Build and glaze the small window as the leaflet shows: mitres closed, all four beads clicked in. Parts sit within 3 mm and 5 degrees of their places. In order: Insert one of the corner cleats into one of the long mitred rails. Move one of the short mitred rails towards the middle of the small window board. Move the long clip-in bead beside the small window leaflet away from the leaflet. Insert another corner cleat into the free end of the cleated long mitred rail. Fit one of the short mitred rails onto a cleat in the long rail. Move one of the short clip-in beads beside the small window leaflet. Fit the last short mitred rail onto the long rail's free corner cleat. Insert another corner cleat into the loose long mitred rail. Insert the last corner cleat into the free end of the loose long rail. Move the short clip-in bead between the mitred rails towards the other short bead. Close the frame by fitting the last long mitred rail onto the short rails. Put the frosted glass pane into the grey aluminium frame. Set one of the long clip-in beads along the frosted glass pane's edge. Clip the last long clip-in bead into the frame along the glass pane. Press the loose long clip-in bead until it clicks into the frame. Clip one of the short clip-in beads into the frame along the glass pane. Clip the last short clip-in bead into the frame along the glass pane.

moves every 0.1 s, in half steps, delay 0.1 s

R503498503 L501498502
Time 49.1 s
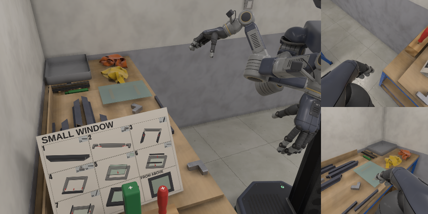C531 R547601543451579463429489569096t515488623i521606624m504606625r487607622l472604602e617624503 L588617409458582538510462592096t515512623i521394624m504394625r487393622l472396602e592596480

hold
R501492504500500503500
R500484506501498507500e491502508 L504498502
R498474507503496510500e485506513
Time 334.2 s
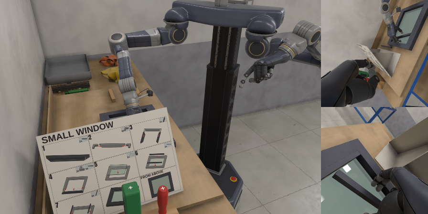C531 R476677479489599491554499416055t515511625i524583625m506580625r490541563l478539559e447601575 L587605456485590460599514495000t533422595i529390621m506460564r490462558l478463554e678599507

hold
R503494500m500505501r500499501
R503474500m500505500r500499501
R506454508502504499500e495466507
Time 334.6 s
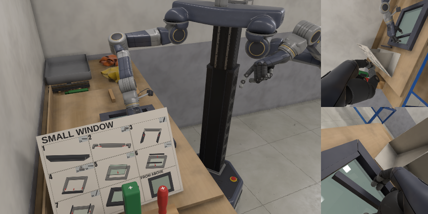C531 R477676479489599491554498416057t515511625i524583625m506584626r490541565l479539560e447601575 L587605456485590460599514495000t533422595i529390621m506460564r490462558l478463554e678599507

R524462535502514493500m500498500e493448519
R544480559504526489500m500496500e493442529
R552492571504532489500
R553496573505532488500
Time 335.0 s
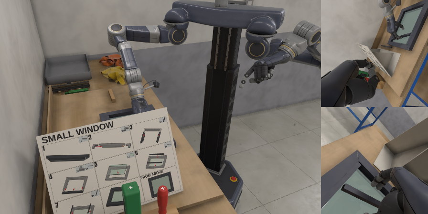C531 R485670490494600495539498408056t515511625i524583625m506583626r490540566l479539560e445588580 L588605456485590460599514495000t533422595i529390621m506460564r490462558l478463554e678599507

R552502568505530488500
R544506559504528489500
R527514535502518493500
R510520512
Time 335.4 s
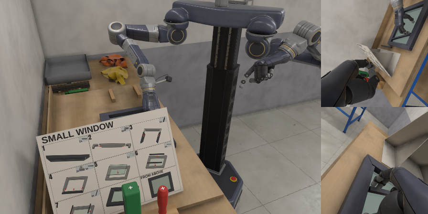C531 R494671502500600498521498402056t515511625i524582625m506582626r490540566l479539560e444591587 L588605456485590460599514495000t533422595i529390621m506460564r490462558l478463554e678599507

R503522503
R500516500
R500514503t501501500
hold
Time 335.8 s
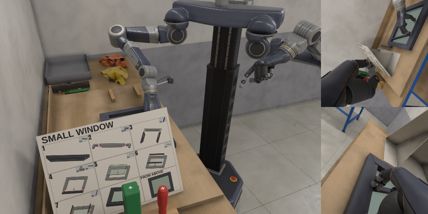C531 R494673502500600499520499402057t514510624i524582625m506582626r490540566l479539560e444595588 L588605456485590460599514495000t533422595i529390621m506460564r490462558l478463554e678599507

Rt502502500
Rt503502500
hold
hold
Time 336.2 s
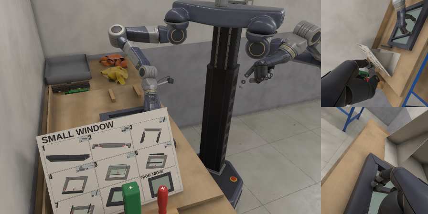C531 R494673502500600499521499402057t514510624i524583625m506582625r490540566l479539560e444595587 L588605456485590460599514495000t533422595i529390621m506460564r490462558l478463554e678599507

R494490500497500500500t503503501
R489472493494500500500
R474472469483496501500t501501500e500484506
R459486448477492504500t499499500
